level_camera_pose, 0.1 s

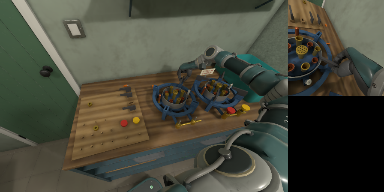R 249 456 554, -1 100 -2, -81 0 58, 3, tips 15 36 124, 24 53 125, 6 55 125, -10 43 56, -22 42 51. Base. Head -28 48. Camera 583, 0 75 67, 100 0 0
R562614389499600498419500558003t500500500i500500500m500500500r500500500l500500500 B500500500 E500500

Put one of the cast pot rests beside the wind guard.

R562615389499600498418500558000t503514495i498491496m500496498r500499500
